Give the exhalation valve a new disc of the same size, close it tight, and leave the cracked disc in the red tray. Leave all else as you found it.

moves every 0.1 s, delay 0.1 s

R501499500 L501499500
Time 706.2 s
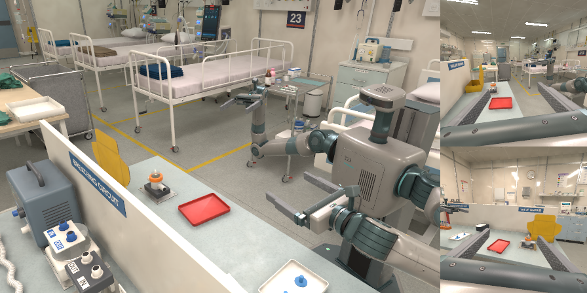C526 R516621586444507417418511556128e561700646 L548623433450507586585486551128e660648363

B502497500
B508489500
B517479500
B525469500
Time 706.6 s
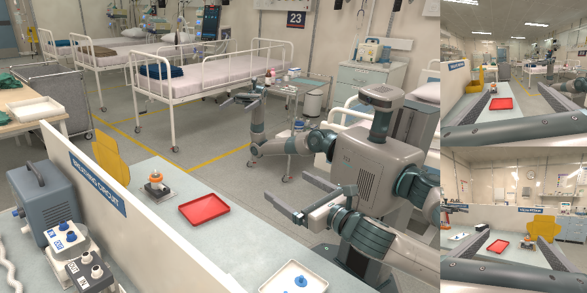C526 R513621587444507417418511556128e559700647 L545622433450507586585486551128e658648364

B531460501
B535454501
B537452501
B537451500
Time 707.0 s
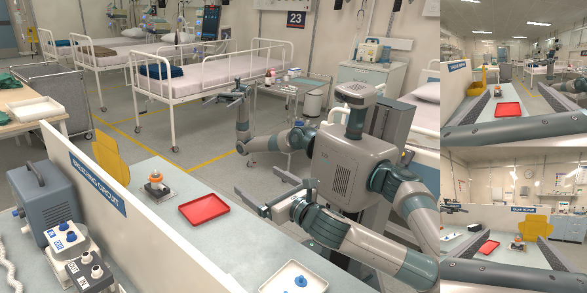C526 R491621595444508417418511556128e539700654 L523623442450507586585485551128e639648371

B536453500
B533457500
B529464500
B522472500
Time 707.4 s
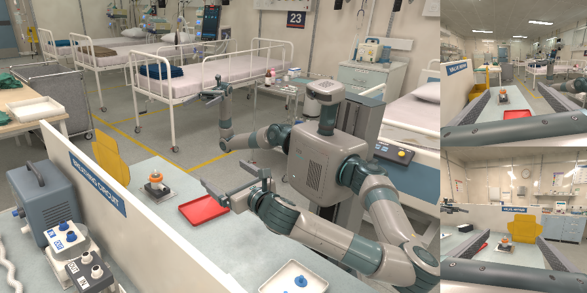C526 R467622605445508417418511556128e515700664 L500623451450507586585485551128e615648380

B514482501
B506492501
hold
hold
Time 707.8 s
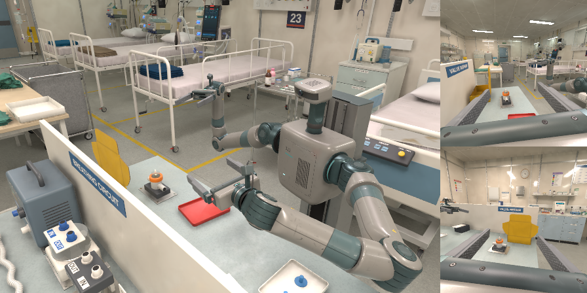C526 R460621607445507417418511556128e505700667 L492623454450507586585485551128e606648384

hold
L499500501
hold
hold
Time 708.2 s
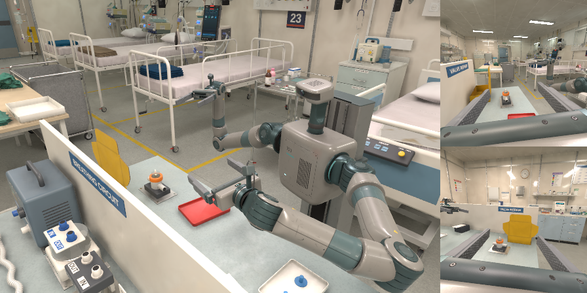C526 R460621607445507417418511556128e505700667 L492623454449507586585485551128e605648384

hold
R498503488500501495500
R493508475499501488492
R488514458499503478500
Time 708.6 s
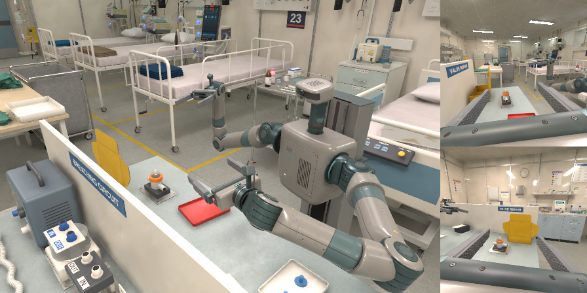C526 R459622605444509417419514556128e505700667 L493623454449507586585485551128e605648384

R485518449499505470496
R485521445499508463500
R485522446498511458496
R487521451498514456500
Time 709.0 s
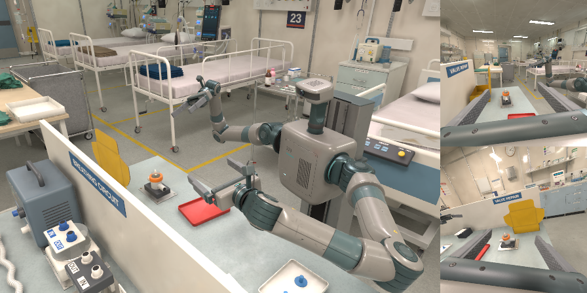C526 R453629588446528421433543561113e505689673 L492623454449507586585485551128e605648384

R488519456499517455500
R490517461500520456500
R491516465501523457494
R492515467502526459500
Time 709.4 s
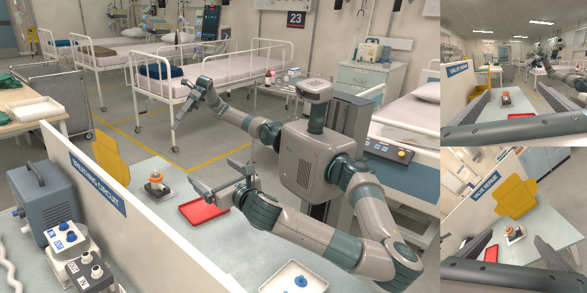C526 R449636573454555431478569569107e505656681 L492623454449507586585485551128e605648384

R492514468503529461500e497389471
R492514468504531463500e493396456
R493514468505533465495e489405444
R493513468507534467500e487414434
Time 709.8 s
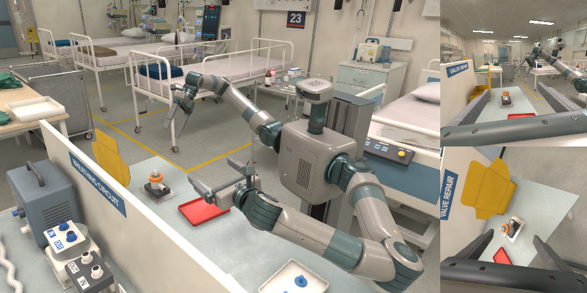C526 R446641563463575445528565570107e504617673 L493623454449507586585485551128e605648384

R493513467508536469496
R492513465510537472500
R490514462511538474496e479448408
R489514456513539477500e469470404
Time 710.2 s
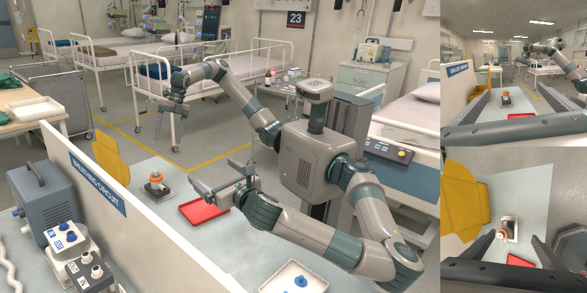C526 R442647550479593470581534548094e499589648 L493623454449507586585485551128e605648384

R488516452513538480495e459494405
R488518453512533485500e459510415
R489518458511527489500e462521428
R491518464509521492496e462534443
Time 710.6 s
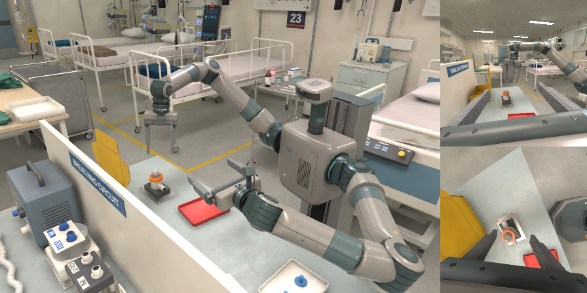C526 R437652533494599491599507511089e487583616 L492623453449507586585485551128e606648384

R492523472506515495500e464541459
R493531479504510497497e469542474
R496537488e478533487
R499538495e484525495
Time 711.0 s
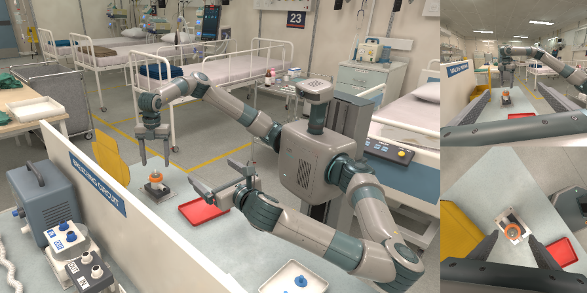C526 R434662523500600500600500493082e475595600 L493623453449507586585485551128e606648384

R500535499
R500528501
R501517501
R501508501499500500497
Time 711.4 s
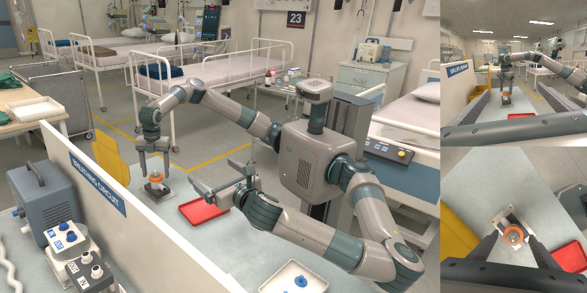C526 R434673523500600500600500492082e471602600 L493623454449507586585485551128e606648384

hold
hold
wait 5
R501498501
hold
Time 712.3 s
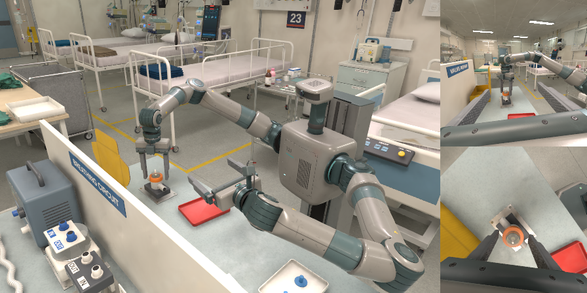C526 R434675523500600500600500492079e471602600 L493623454449507586585485551128e606648384

hold
hold
R500501501501500500485
R500503501501500500465
R500504501
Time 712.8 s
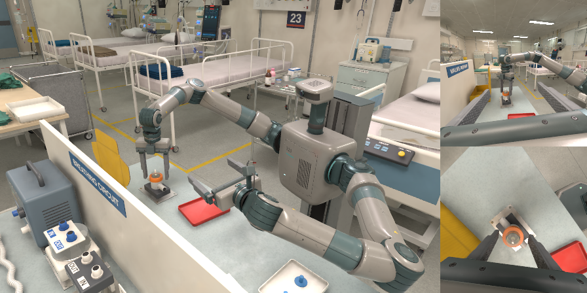C526 R434674523500600500600500492078e471602600 L493623454449507586585485551128e606648384

hold
hold
R501503501500497500500
R501502501500477500500
R501502501500455500500e493514500
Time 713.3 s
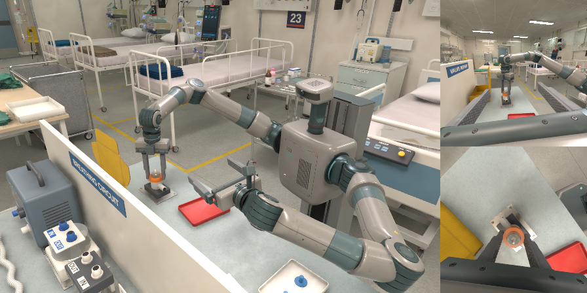C526 R434675523499600500600501492055e471602600 L493623454449507586585485551128e606648384

R501502501500439499500
R501502501500433499500e491518501
R501502501500431499500
R501502501500431499500e492517500
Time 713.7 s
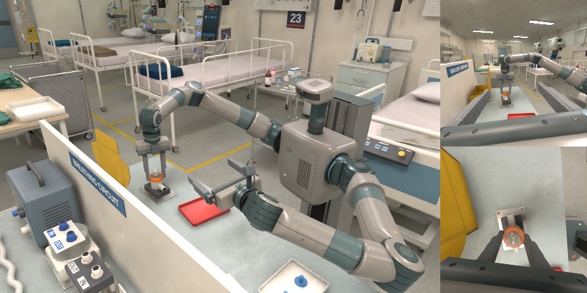C526 R434675523499600500586500552055e469606601 L493623454449507586585485551128e606648384

R501502501500431499500
R501502501501431500500e493516499
R501502501501431500500
R501502501501431500500e494515498
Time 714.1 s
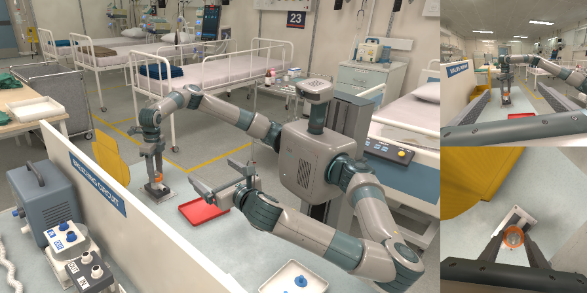C526 R434675523500600500520500598055e467610602 L493623454449507586585485551128e606648384

R501502501501431499500
R501502501501431499500e495515499
R501502501501432500500
R501502501500433500500
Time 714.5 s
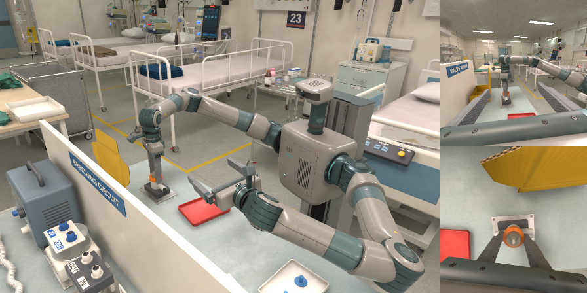C526 R434675523500600500441500581055e466614602 L493623454449507586585485551128e606648384

R501502501500433500500
R501502501500433500500
R501502501500433500500
R501502501500433500500e501497497
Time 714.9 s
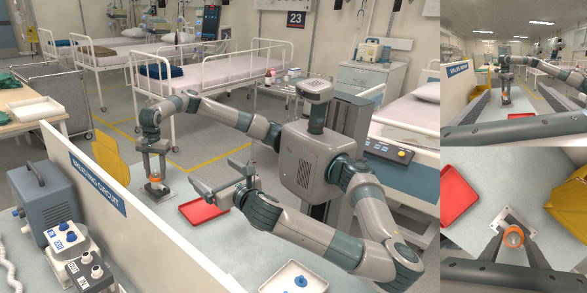C526 R434675523500600500401500514055e465616602 L493623454449507586585485551128e606648384

R501502501500433500500
R501502501501432500500e498504497
R501502501501432500500e498504497
R501502501500433500500
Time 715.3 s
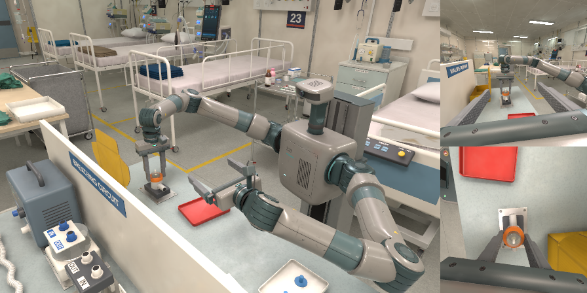C526 R434674523500600500422500438055e465615602 L493623454449507586585485551128e606648384

R501502501500434499500
R501502501501434499500
R501502501501434499500e501498497
R501502501501434500500
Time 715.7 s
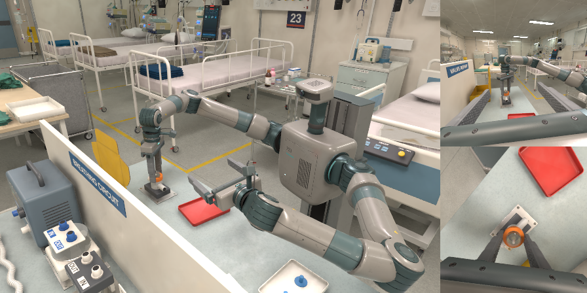C526 R434674523499600500490500401055e465616602 L493623454449507586585485551128e606648384

R501502501501434500500
R501502501501433500500e497509497
R501502501501444500500
R501502501501466500500
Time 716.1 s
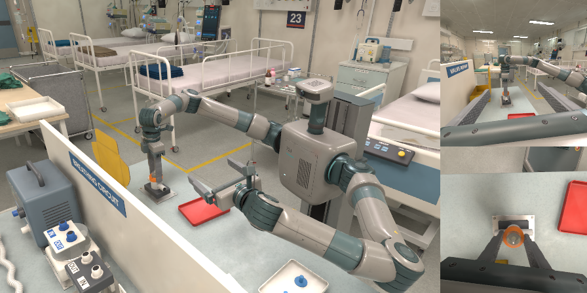C526 R434674523500600500564500423055e465616602 L493623454449507586585485551128e606648384

R501502501500497500510e501495497
R501502501500530500509e508477496
R501500501500553500500
R501498501500565501500
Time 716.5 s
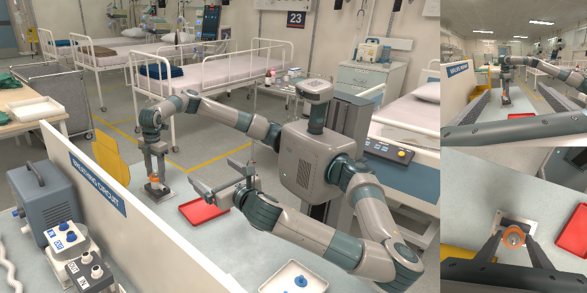C526 R434676523500600500575500434064e465614602 L492623454449507586585485551128e606648384

R501499501500568501500
R501499501500569500500e506487495
R501499501500569500500
R500499501500569500500e505490495
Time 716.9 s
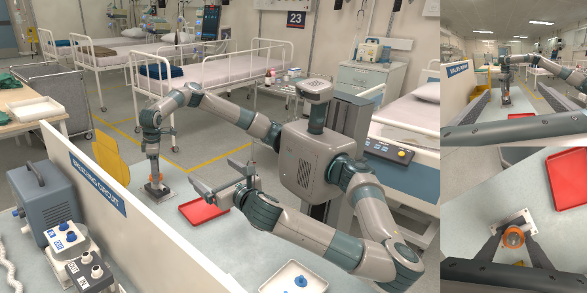C526 R434675523500600501505501400064e469606601 L493623454449507586585485551128e606648384

R500498501500569501500
R501499501499569501500
R501499500499568501500e505489494
R501499501499568500500e502496496
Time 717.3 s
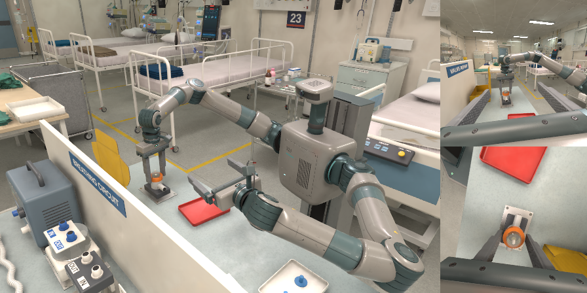C526 R434675523500600501429500430064e471601599 L493623454449507586585485551128e606648384

R500499501500569500500e500500496
R500500501500569500500e499502497
R501499500500569500500e499502497
R502499501500568500500e499502498
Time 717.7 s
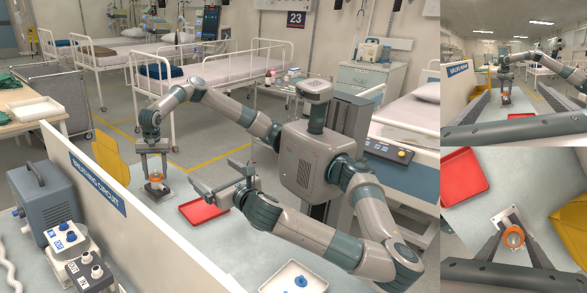C526 R434675523500600501400500505064e472600599 L493623454449507586585485551128e606648384

R501499501500569501500e499502498
R501499501500569501500e499502498
R501499501500569501500e499502497
R501499501500569500500e499502497
